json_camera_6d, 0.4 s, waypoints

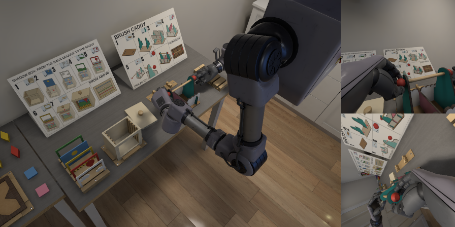R 121 -178 1250, -54 42 -72, -67 30 68, 30, tips 14 24 124, 23 70 125, 5 69 125, -11 40 65, -27 38 58. L -16 -85 1163, 14 -14 98, 58 82 3, 15, tips 15 -32 124, 22 -64 125, 5 -60 125, -12 -43 56, -28 -40 51. Base. Camera 1828, 5 -61 -79
{"right": {"position": [0.121, -0.178, 1.250], "rotation": [-0.507, -0.853, -0.121, -0.670, 0.302, 0.678], "gripper": 0.030, "thumb": [0.014, 0.024, 0.124], "index": [0.023, 0.070, 0.125], "middle": [0.005, 0.069, 0.125], "ring": [-0.011, 0.040, 0.065], "little": [-0.027, 0.038, 0.058]}, "left": {"position": [-0.016, -0.085, 1.163], "rotation": [0.805, -0.562, -0.189, 0.577, 0.816, 0.033], "gripper": 0.015, "thumb": [0.015, -0.032, 0.124], "index": [0.022, -0.064, 0.125], "middle": [0.005, -0.060, 0.125], "ring": [-0.012, -0.043, 0.056], "little": [-0.028, -0.040, 0.051]}, "base": [0.000, 0.000, 0.000]}

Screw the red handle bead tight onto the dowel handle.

{"right": {"position": [0.120, -0.180, 1.250], "rotation": [0.016, -0.644, -0.765, -0.885, -0.365, 0.289], "gripper": 0.030, "thumb": [0.015, 0.024, 0.125], "index": [0.022, 0.070, 0.126], "middle": [0.005, 0.069, 0.125], "ring": [-0.011, 0.040, 0.066], "little": [-0.027, 0.038, 0.059]}, "left": {"position": [-0.016, -0.085, 1.163], "rotation": [0.805, -0.562, -0.189, 0.578, 0.816, 0.034], "gripper": 0.001, "thumb": [0.020, -0.059, 0.113], "index": [0.020, -0.042, 0.116], "middle": [0.005, -0.056, 0.123], "ring": [-0.012, -0.042, 0.056], "little": [-0.027, -0.039, 0.051]}, "base": [0.000, 0.000, 0.000]}
